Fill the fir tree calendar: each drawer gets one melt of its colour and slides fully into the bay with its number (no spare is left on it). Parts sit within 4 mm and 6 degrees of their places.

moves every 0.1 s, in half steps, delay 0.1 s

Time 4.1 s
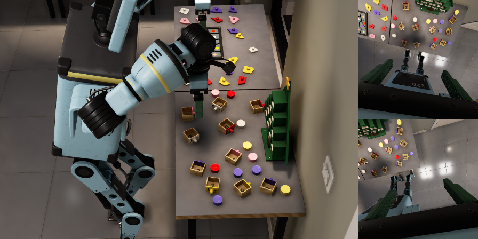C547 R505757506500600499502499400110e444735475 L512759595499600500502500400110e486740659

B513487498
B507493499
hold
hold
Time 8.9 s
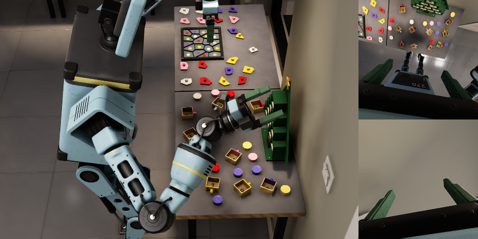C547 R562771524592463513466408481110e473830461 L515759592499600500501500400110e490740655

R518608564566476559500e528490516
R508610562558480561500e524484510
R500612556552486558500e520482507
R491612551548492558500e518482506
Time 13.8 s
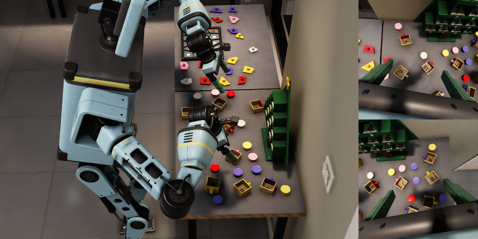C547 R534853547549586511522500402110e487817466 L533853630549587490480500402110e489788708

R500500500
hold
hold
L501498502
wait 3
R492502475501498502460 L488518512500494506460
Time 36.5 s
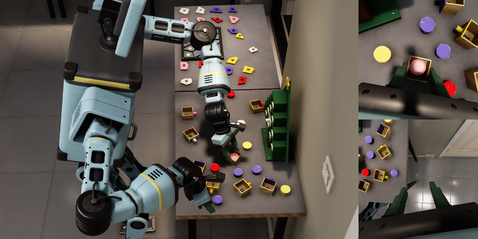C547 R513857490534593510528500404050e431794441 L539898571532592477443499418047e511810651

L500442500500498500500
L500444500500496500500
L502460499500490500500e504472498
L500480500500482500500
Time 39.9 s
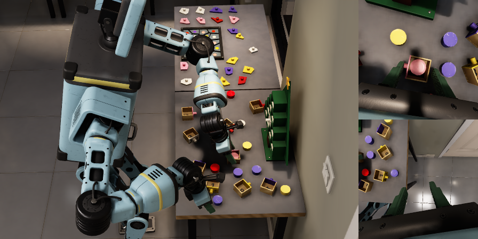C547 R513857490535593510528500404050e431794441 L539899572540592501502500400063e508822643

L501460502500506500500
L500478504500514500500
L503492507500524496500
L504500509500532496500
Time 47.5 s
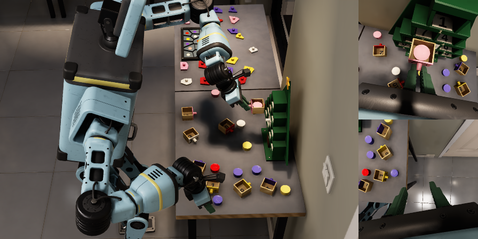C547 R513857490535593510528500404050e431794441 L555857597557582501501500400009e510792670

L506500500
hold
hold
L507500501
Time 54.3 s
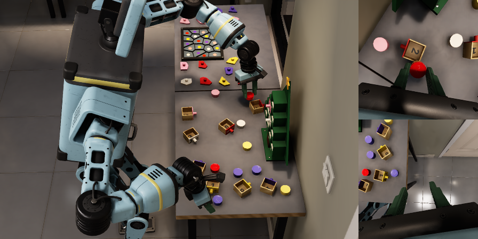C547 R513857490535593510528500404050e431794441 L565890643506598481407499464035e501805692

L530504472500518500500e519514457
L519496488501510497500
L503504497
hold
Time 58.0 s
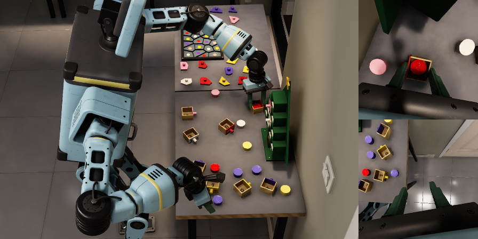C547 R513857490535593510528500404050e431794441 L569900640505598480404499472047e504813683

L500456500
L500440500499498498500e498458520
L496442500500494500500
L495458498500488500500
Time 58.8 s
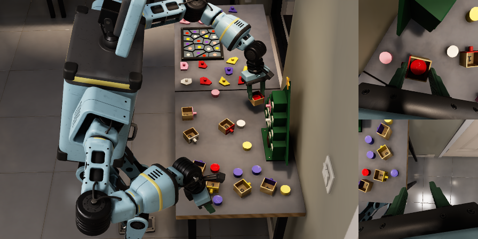C547 R513857490534593510528500404050e431794441 L567886640509598481411499455047e502803691

L482502494500464500500e497484508
L483502496500462500500
L483500496500462500500
L483502496500462500500
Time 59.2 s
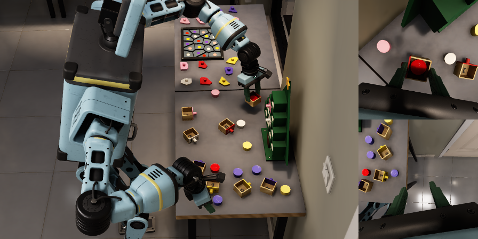C547 R513857490535593510528500404050e431794441 L563886639514598485427500432047e501800692

L485500495500462500500
L483500496500462500500
L483502496500464500500e500488500
L483502496500464500500e501488497
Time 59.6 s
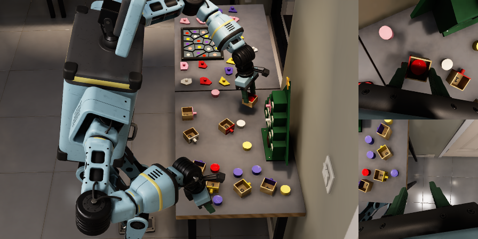C547 R513857490535593510528500404050e431794441 L559887638518598490449500414047e501798693

L482500494498462501500e501492497
L482500494498462501500e501494497
L483500496500462500500
L483502496501462502500
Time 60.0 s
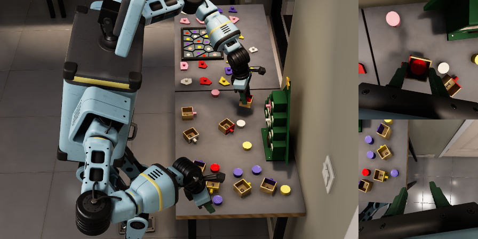C547 R513857490535593510528500404050e431794441 L556887637520598495475500403047e501797693

L481502495501462502500
L481502497500462500500
L481500497500462500500
L481502497500462500500
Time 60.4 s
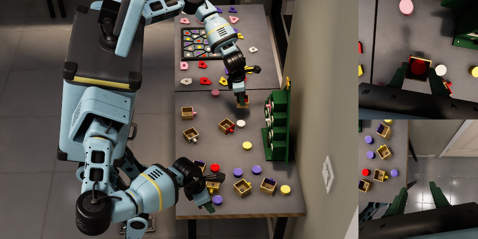C547 R513857490534593510528500404050e431794441 L552887636520598501504500400047e502797692

L482502494500464500500e505496491
L482500494500464500500e507496491
L483500496500462500500e506498493
L481502497500466500500
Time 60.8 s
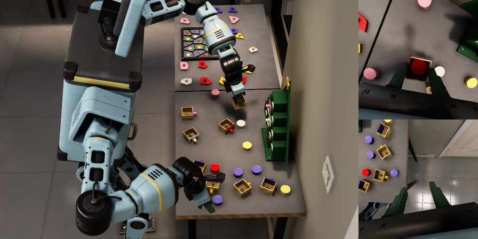C547 R513857490534593510528500404050e431794441 L548887635519598507532501405047e503797690

L484504498500470500500
L490518498500478500500
L493534499500486500500
L497546499
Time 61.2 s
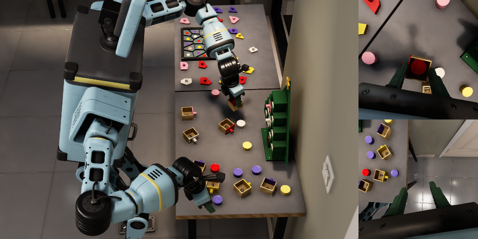C547 R513857490535593510528500404050e431794441 L545890635517598511550501413047e504800688

L500548500
L500538500
L500524500e501508493
L500512500
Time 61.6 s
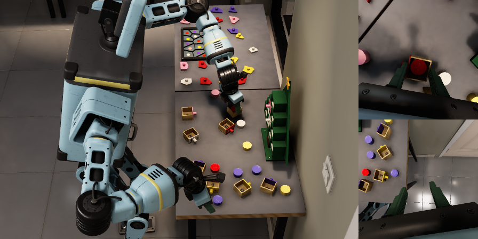C547 R513857490534593510528500404050e431794441 L545899634517598511551501414047e504804686

L500504500500500500516
hold
hold
hold
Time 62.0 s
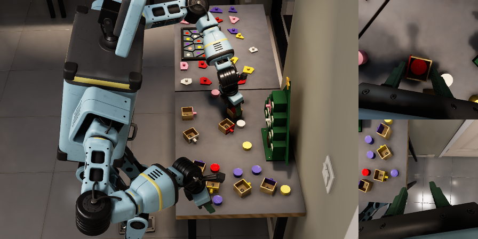C547 R513857490534593510528500404050e431794441 L545900635517598511551501414063e504804686

hold
hold
Le496510506
Le490528513
L500500500e485540517
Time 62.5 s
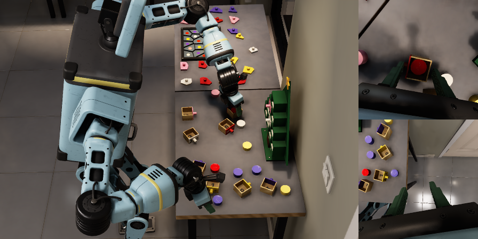C547 R513857490535593510528500404050e431794441 L545900634517598511551501414063e503807687

Le484546518
Le482546514
Le481546512
Le480544510
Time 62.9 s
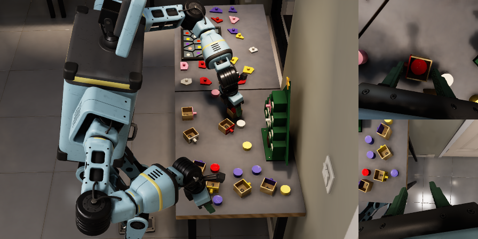C547 R513857490535593510528500404050e431794441 L545900634517598511551501414063e499817691

Le482546508
Le483540505
L500500500
hold
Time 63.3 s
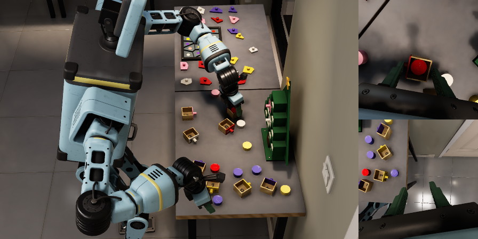C547 R513857490535593510528500404050e431794441 L545900635517598511551501414063e496825692

hold
L500496500
L500478500
L500460500500500500467
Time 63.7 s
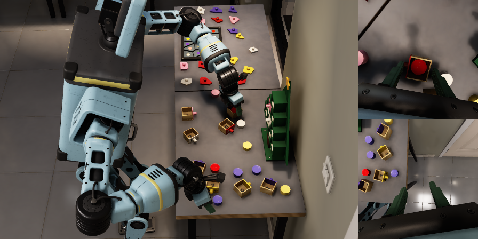C547 R513857490534593510528500404050e431794441 L545898635517598511551501414063e496824692

L501462502500504500500
L500476504501512497500
L497490508502522495500
L498500510504530494500
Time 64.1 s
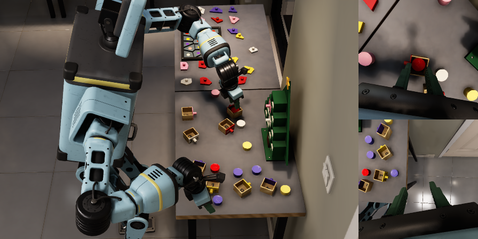C547 R513857490534593510528500404050e431794441 L544892636520597510543500410030e495821695

L496504510503532492500
L496502510502534490500
L496504510502536490500
L498504512503536492500
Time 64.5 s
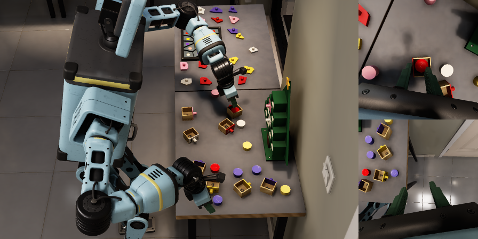C547 R513857490535593510528500404050e431794441 L544893638529596506519500402030e492820700

L498504510501534491500
L496504510499534492500e481488527
L494504511499536492500
L497502508500536489500
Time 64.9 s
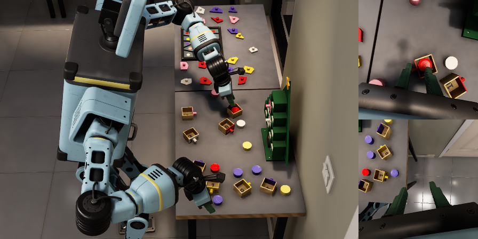C547 R513857490535593510528500404050e431794441 L543894640535594497492500400030e488818706

L495504509499534492500
L495504509499534492500
L495502509496534491500
L493504509496536491500
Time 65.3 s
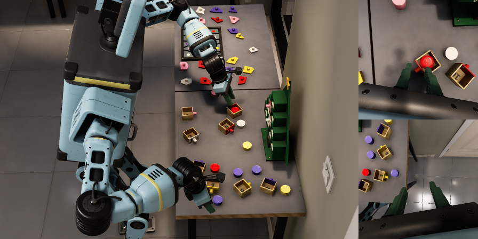C547 R513857490535593510528500404050e431794441 L542894642539591486466500406030e482817712

L493504509497536493500
L494502507497534493500
L494502507495534493500e484482518
L492504508493536494500
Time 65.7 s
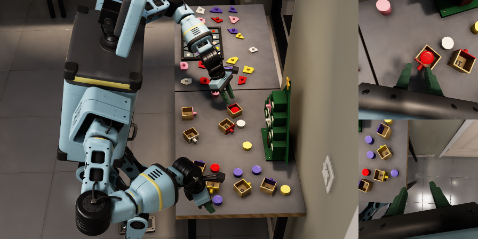C547 R513857490535593510528500404050e431794441 L540895644539588472442500418030e478815716

L493504509493536494500
L490504508495534493500
L492502508495534493500
L492502508493534494500
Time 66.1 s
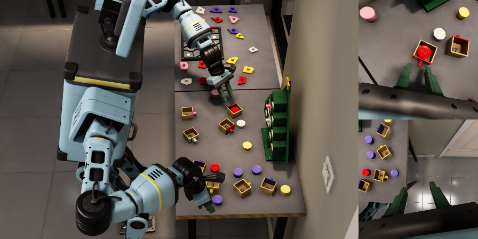C547 R513857490535593510528500404050e431794441 L538896645534585459423500437030e475812719

L494502507494526496500
L495502504497518497500
hold
L500500500
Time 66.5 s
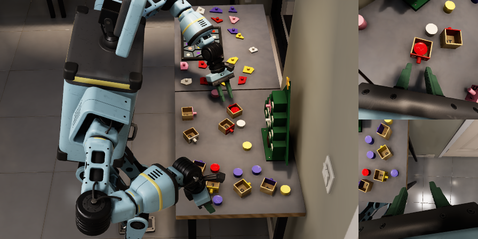C547 R513857490535593510528500404050e431794441 L538896646529582451415500448030e474811720

hold
L500500500
L499502498500502500500
L505516491
L512530482500502500500e526512478
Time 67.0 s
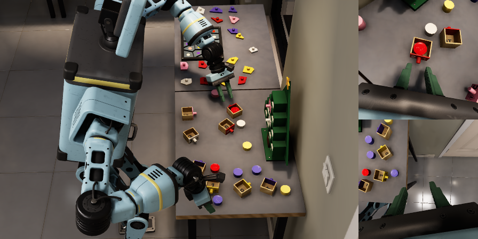C547 R513857490535593510528500404050e431794441 L538897646529582451414500449030e475812719

L513534479e527514476
L512528482e522514480
L504520490
hold
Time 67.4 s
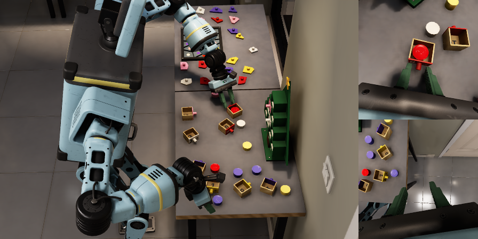C547 R513857490534593510528500404050e431794441 L540904642528582451414499449030e480814715

hold
hold
L500500500500500500478
hold
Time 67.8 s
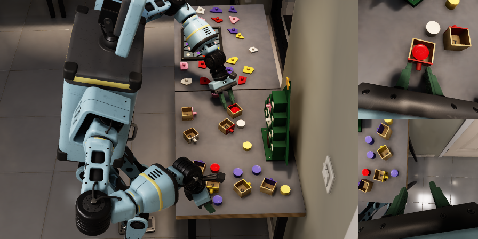C547 R513857490535593510528500404050e431794441 L540903642528582451414500449027e480814715

hold
hold
hold
hold
L500500500500500500497
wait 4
L500478500
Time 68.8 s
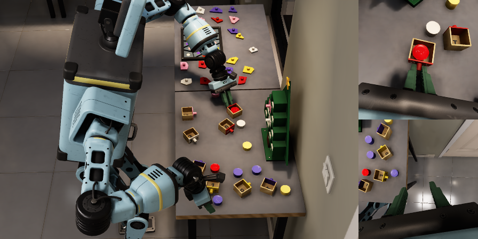C547 R513857490535593510528500404050e431794441 L540903642528582451414500449010e480814715

L500456500
L503438497500498500500
L504432488500494500500
L507434475500488500500
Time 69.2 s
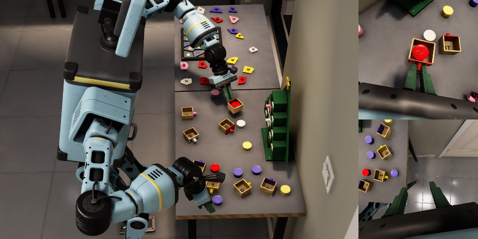C547 R513857490535593510528500404050e431794441 L541891641530582452415500448010e478809717

L508444468500482500500
L510450461498480501500e516484491
L510456461498480501500e520486485
L511462463500480500500
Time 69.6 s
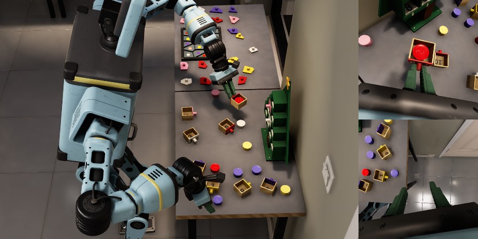C547 R513857490535593510528500404050e431794441 L543880633536582456423499436010e481806715

L509466464500480500500
L508472466500480500500
L508472468500482500500
L507478471500482500500
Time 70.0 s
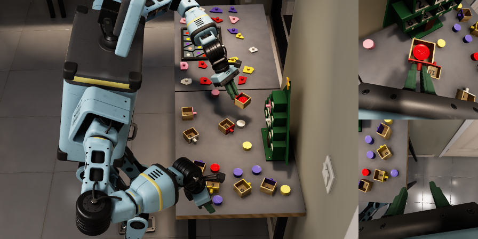C547 R513857490534593510528500404050e431794441 L545873626542582462433500425010e485806711

L506480474499482498500
L505486476500482500500
L506488478500480500500
L506492478500480500500
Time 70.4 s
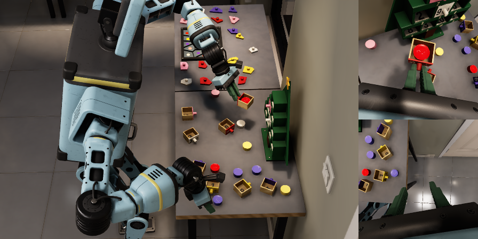C547 R513857490535593510528500404050e431794441 L546870620547582469445500416010e490807707

L506492478500482500500
L505496481500482500500
L506498482500482500500
L506498482500482500500e522502474
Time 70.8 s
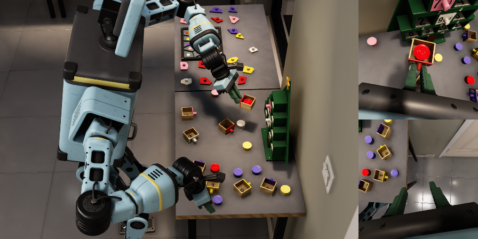C547 R513857490535593510528500404050e431794441 L547869616551582476457500410010e494809701

L506498482500480500500e521502472
L504500483500480500500e520506470
L504498483499480498500
L504502483500480500500
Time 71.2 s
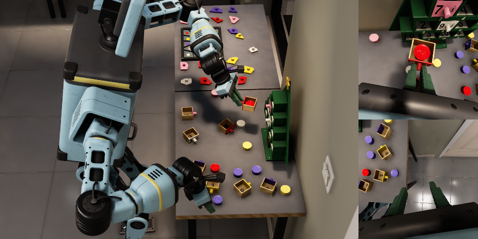C547 R513857490534593510528500404050e431794441 L548869612555582484472500404010e499810695

L506500482500480500500
L505500481500480500500
L505500481500480500500
L506500482500480500500
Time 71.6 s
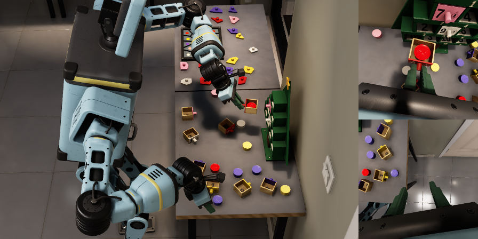C547 R513857490535593510528500404050e431794441 L550869608556582492487500401010e503812687

L508500484500480500500
L514500486500482500500
L519500488500486500500
L527500493500492500500e510494478
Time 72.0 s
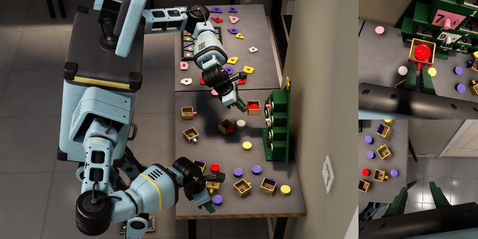C547 R513857490535593510528500404050e431794441 L552869605557582500500500400010e505813680

L531500496
L522498500
hold
hold
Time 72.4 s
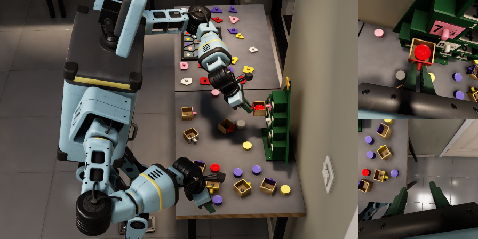C547 R513857490535593510528500404050e431794441 L557869605557582501501500400010e506812678

L500500500
hold
L506502500500498500500
L513502501
L517500499
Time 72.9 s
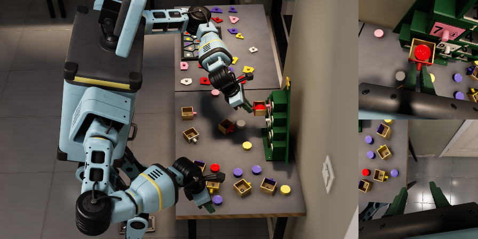C547 R513857490535593510528500404050e431794441 L558869605557582501502500400010e507812678

L522500500
L529500501
L536500503
L539500501
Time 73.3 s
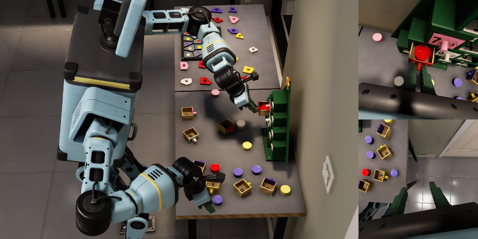C547 R513857490535593510528500404050e431794441 L564869605556583501502500400009e507813676

L539500501
L530500500
L520500502e503492492
hold
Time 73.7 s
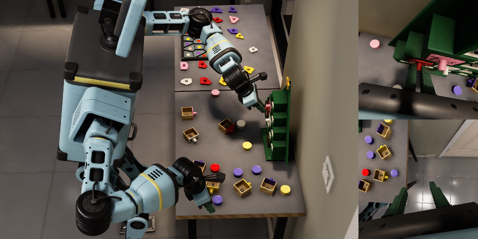C547 R513857490535593510528500404050e431794441 L571869605556583501502500400010e508812674

L503500501501500497514
hold
L500500500500500500500
L500500500
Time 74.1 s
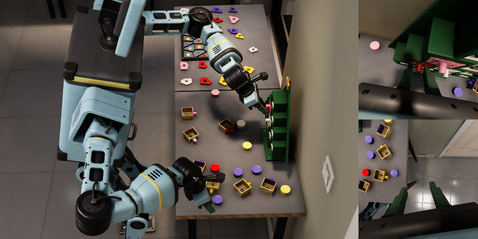C547 R513857490534593510528500404050e431794441 L571869605557582502502500400024e508812673

L500500500
hold
hold
L476492499
L452486505499500503527
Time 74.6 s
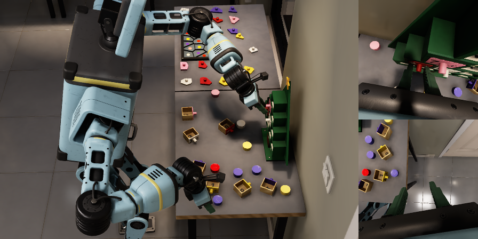C547 R513857490534593510528500404050e431794441 L570869605557582501502500400024e508812674

L445496525499500509500
L445514549500500515500
L444530569500500522500e473500565
L445540581499500524500e465500571
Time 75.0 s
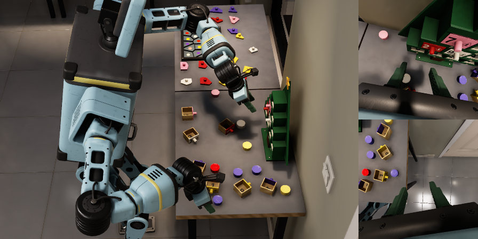C547 R513857490534593510528500404050e431794441 L557871614548588501502500400051e503812685

L444544588500500526500e459504573
L442544589500500526500e456506570
L443544587501500528500e453506565
L445540586499500529500e451502559
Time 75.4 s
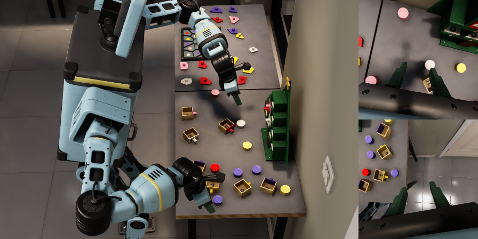C547 R513857490535593510528500404050e431794441 L545880634530595501502500400051e494813701

L444542588498500527500e448500558
L442544589500500526500
L443540587500500526500
L447538581500500526500
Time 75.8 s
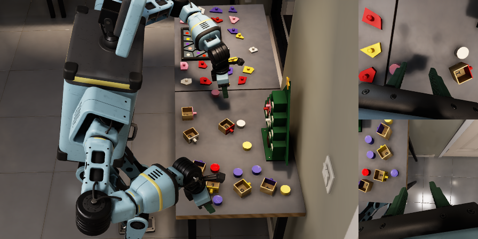C547 R513857490535593510528500404050e431794441 L532889653511599500502500400051e482813713

L458532565500500522500
L472520546501500513500
L486510523500500506500
hold
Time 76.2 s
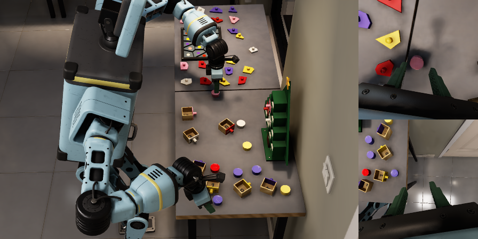C547 R513857490535593510528500404050e431794441 L525894664499600500502500400051e476813717

L500500500
hold
L500502500
L499518498
L501536497
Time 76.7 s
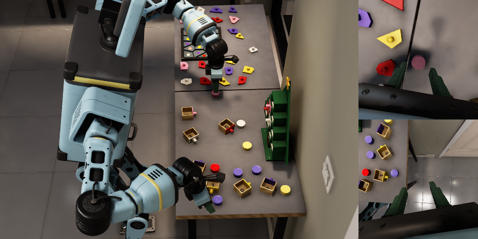C547 R513857490535593510528500404050e431794441 L525895664499600500502500400051e476814717

L502540499501500502500
L500534500e510508492
L500518500
hold
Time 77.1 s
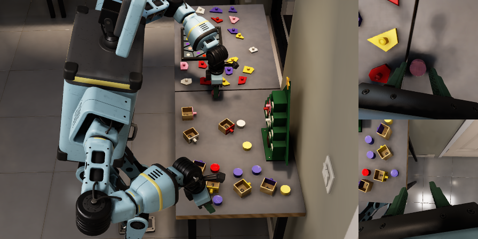C547 R513857490534593510528500404050e431794441 L525903663498600500502500400051e478816715

hold
L500500500500500500483
L500502500
hold
